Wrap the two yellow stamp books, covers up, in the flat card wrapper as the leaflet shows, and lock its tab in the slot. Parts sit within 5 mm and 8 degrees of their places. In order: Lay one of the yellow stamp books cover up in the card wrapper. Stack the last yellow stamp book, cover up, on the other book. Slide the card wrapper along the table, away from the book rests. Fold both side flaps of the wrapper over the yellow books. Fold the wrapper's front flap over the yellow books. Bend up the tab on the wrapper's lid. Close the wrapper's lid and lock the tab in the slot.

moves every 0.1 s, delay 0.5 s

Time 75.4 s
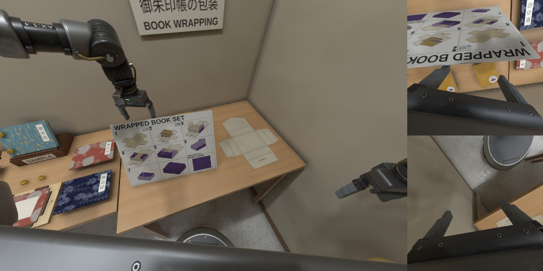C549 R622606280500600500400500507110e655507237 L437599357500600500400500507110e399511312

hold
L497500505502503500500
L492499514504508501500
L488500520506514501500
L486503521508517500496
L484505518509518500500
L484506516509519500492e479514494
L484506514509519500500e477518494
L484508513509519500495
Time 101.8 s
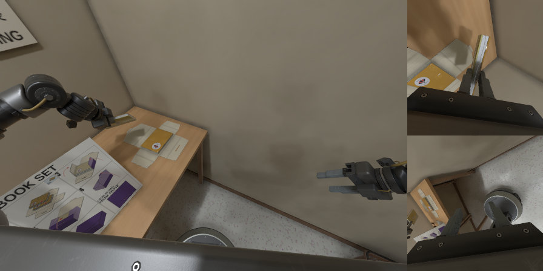C549 R612617296456585529572553456060e665537221 L396612371485580558463441572016e363560289

R475502514513484496500 L539498497500481508500e587459534
R474502514513484496500 L536498494502482510500e590466525
R474502514513484496500 L532500492503483511500e591479518
R474502513513485496500 L529506491504484511500e587494512
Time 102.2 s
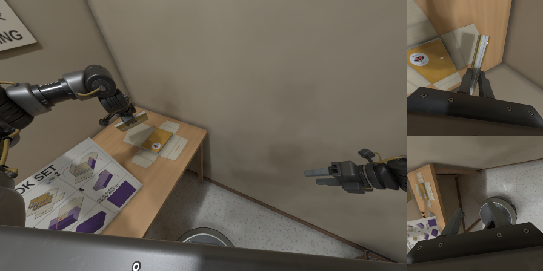C549 R603619301454582532583554482060e666547226 L415617377474584548443447563016e384548312

R474502513513485496500 L525513491504485510500e578505506
R473502514513484496500 L517518493503488507500e560513503
R473502514513484496500 L509519496502492504500e540514501
R473502513513484496500 L503516498e521512501
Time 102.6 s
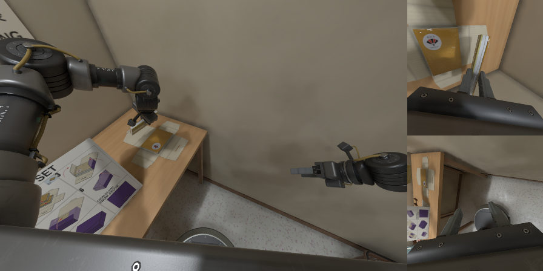C549 R593620306450579536586550510060e666559233 L430618376455581538434441547016e417532326

R473502513513484496500 L501512498500498500500
R473502513513484496500 L500506499
R474502513513485496500
R474502513513485496500 L500500500500500501500
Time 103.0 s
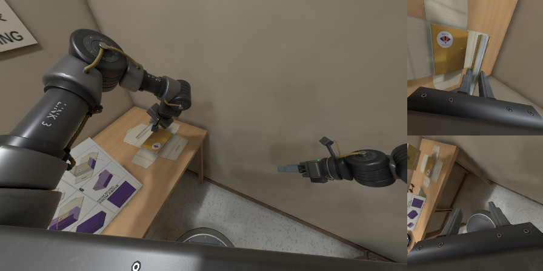C549 R583621312447575539584541537060e663570242 L440622373437572530435430530016e446532330

R474503513512485496500
R474503513512484496500
R475502512512485496500
R484501508508490497500
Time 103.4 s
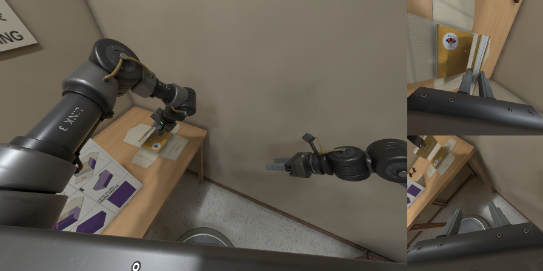C549 R573622317442571539575528561060e659580250 L441627373435571528434430527016e452535330

R493500503504496499500
hold
hold
hold
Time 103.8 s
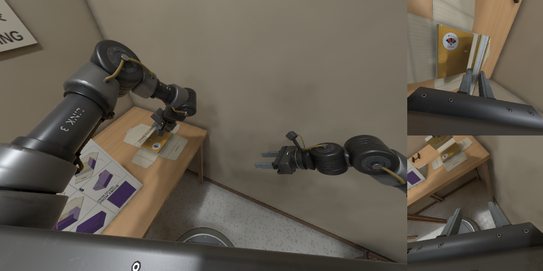C549 R562623322437568538561512578060e653588259 L441627373435571528435429527016e452535330

hold
L499504500
L497509501
L496513501
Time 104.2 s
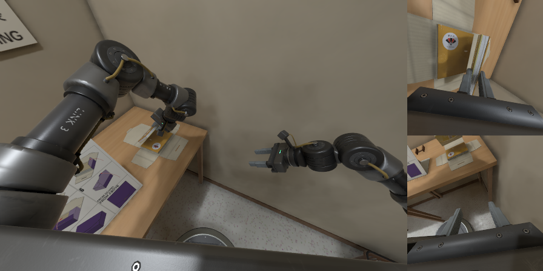C549 R558623324436567538554504584060e650591263 L441627373435571528435429527016e452535330

L496513502
L497512501
L497510501
L498507500
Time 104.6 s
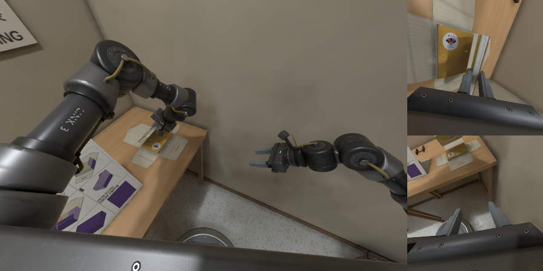C549 R558623324436567538554505584060e650591262 L441628373435571528435429527016e452536330

L499505500500500500540
L500502500499500500540
L500500500499500500540
L500500500500500500536
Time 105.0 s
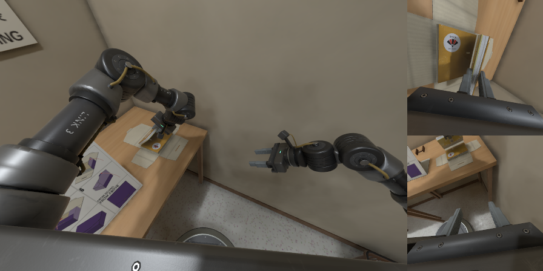C549 R558623324436567538554505584060e650591262 L440633373435571528435429527016e452540331

hold
hold
L500500499
L503504498
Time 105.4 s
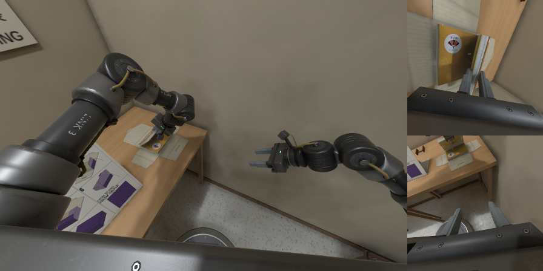C549 R558623324436567538554505584060e650591263 L439635374435571528435429527021e452542331

L507509497
L511515496
L512518495
L511521495
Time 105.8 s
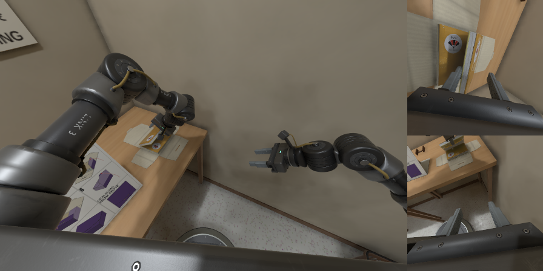C549 R558623324436567538554505584060e650591262 L439635374435571528435429527058e452542331

L509520496
L506517497
L504511498
L504505498
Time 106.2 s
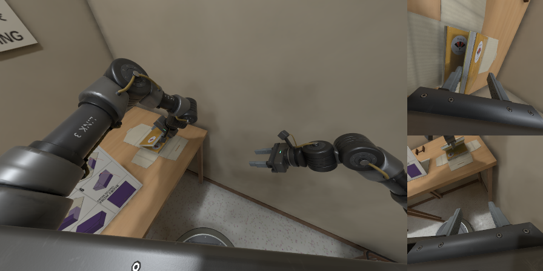C549 R558623324436567538554505584060e650591262 L442639373435571528435429527058e454545331

L506502497e509500499
L507498497e507496498
L506494497
L505486498
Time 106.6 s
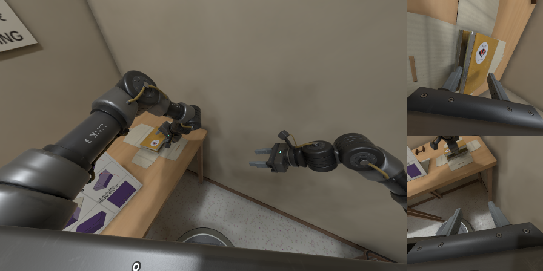C549 R558623324436567538554505584060e650591262 L445647371435571527435429527058e458552330

L503477499499500500500
L498465501497504499500
L493462504494508497500
L484477508492512494500
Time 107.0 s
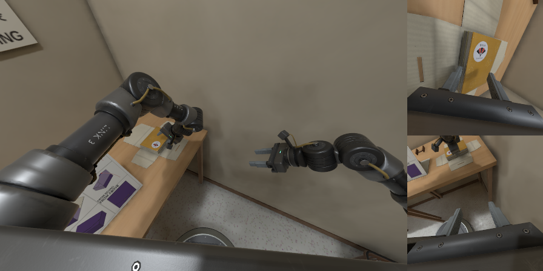C549 R558623324436567538554505584060e650591263 L447647370435571528435429527057e460553330

L477497512490515493506
L470510514489516495500
L467512515489517498509e457504501
L467509514488517501500e460509500
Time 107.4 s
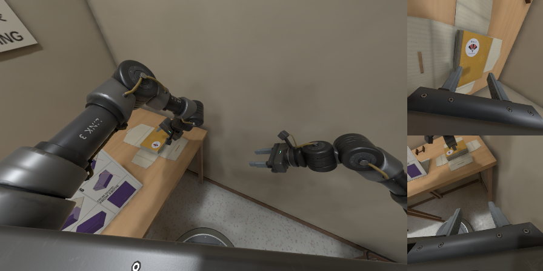C549 R558624324435566538554505584060e650591262 L448637370436572528435430531057e458546330

L468505513488516504505e465512499
L468503512488516505500e473511499
L468503512487516505504e478511499
L469504513487516505500e481510498
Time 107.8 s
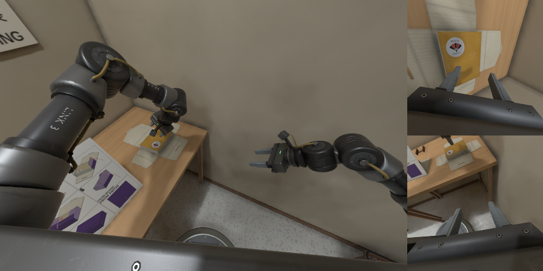C549 R558623324436567538554505584060e651591262 L439635375448580529439441553068e443537331

L469505514487516504505e479513497
L470507514488516503500e479516497
L470508514488517503505e480519497
L470509514489517503500e483519497
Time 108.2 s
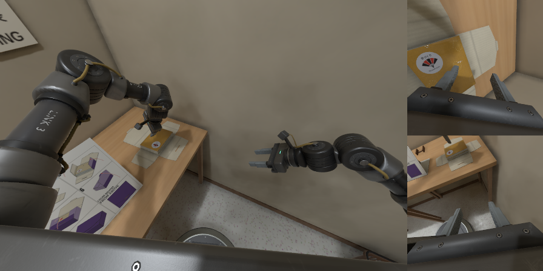C549 R558624324436567538554505584060e650591262 L426638380450582527455449574077e429541331

Re500501500 L470509514489517502505e485518496
L471509513489518502500e488515496
L472507513489518503505e492516497
L473506512490518503500e493516497
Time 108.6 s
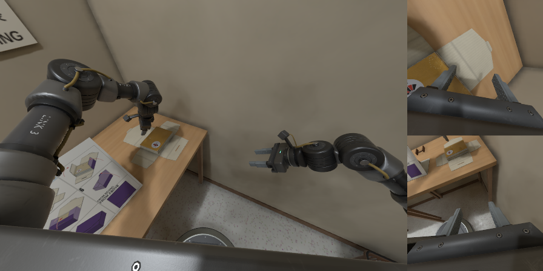C549 R558623324436567538554505584060e650591262 L414640385451584523475462589087e421545329

L473505511490518503500e496515498
L472505509491518504500e497511499
L474508508491518505500e500516498
L478513506492516505500e504520499
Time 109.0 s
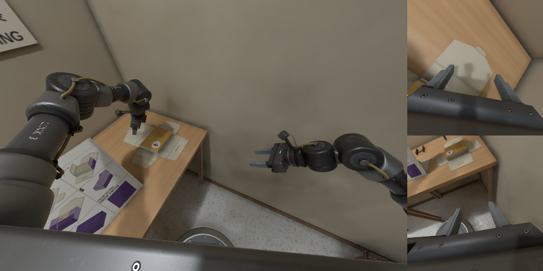C549 R558623324436567538554505584060e650591262 L402644391454586520498476597097e415552328

L481518505493513504503
L488517504496508502500
L493512502498505501500
L498506501
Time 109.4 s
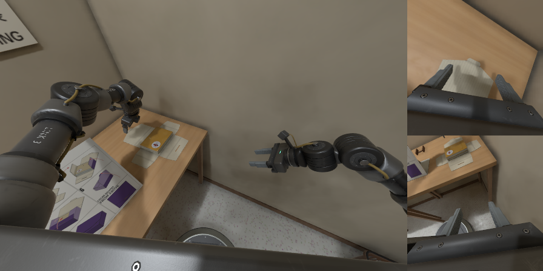C549 R558623324436567538554505584060e650591262 L392646395455587520523490597097e414558327

hold
hold
hold
hold
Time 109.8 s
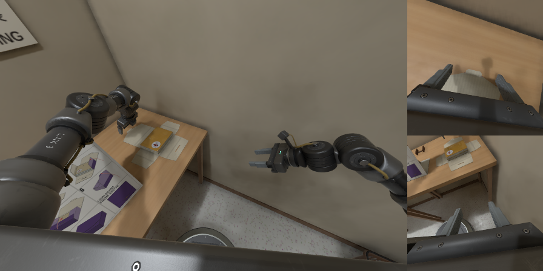C549 R558624324436567538554505584060e650591262 L385652396454587519537499593101e417566327

hold
L501507500
L501513500
L502515499
L502511499
L501507499
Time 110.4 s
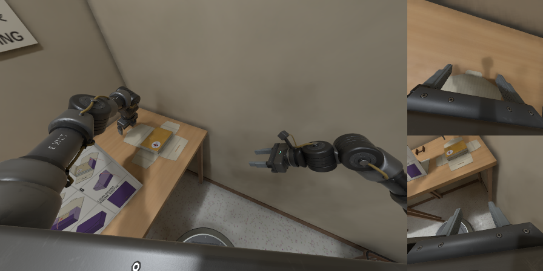C549 R558624324436567538554505584060e650591262 L385653397454587520539499592100e418568327

L502504499
L505502501500501500500
L509502503500503500500
L518501505500506500500
